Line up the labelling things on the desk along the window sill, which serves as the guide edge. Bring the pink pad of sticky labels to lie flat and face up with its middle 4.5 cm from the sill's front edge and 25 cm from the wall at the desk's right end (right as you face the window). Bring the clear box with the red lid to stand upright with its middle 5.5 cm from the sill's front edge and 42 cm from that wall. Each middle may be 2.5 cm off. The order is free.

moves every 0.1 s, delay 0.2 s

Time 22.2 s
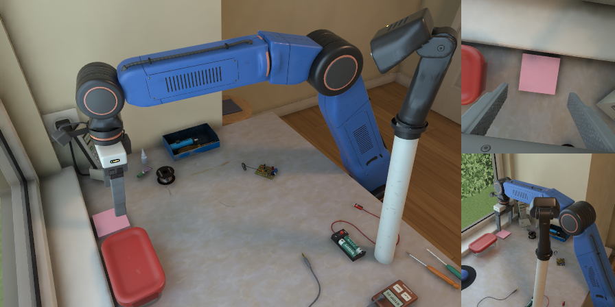C539 R436642390491599495452500588094

hold
hold
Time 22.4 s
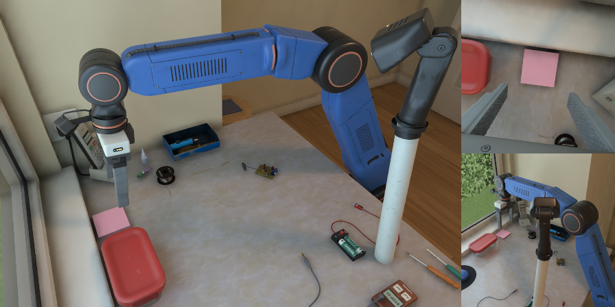C539 R437640391491599495452500588094

hold
hold
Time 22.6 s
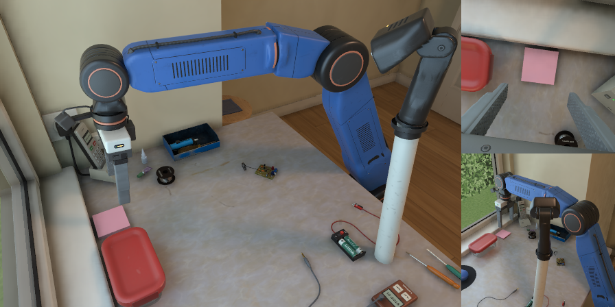C539 R437639391491599495452500588094

hold
hold
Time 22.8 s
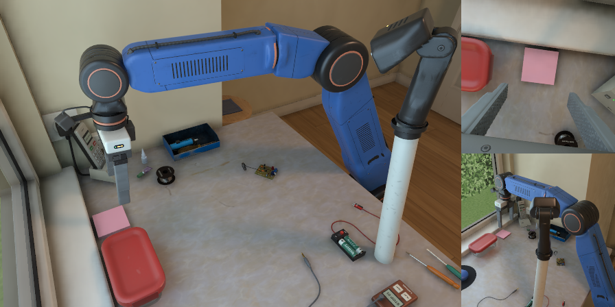C539 R437639391491599495452500588094

hold
hold
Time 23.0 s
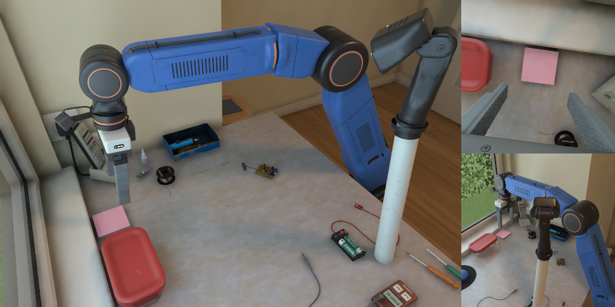C539 R437639391491599495452500588094

hold
hold
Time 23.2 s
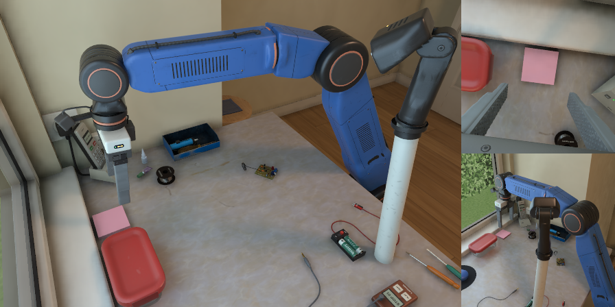C539 R437639391491599495452500588094

hold
hold
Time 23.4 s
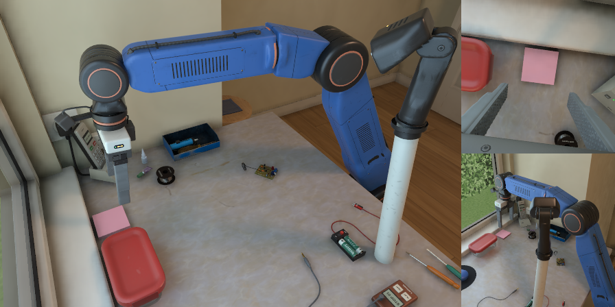C539 R437639391491599495452500588094

hold
hold
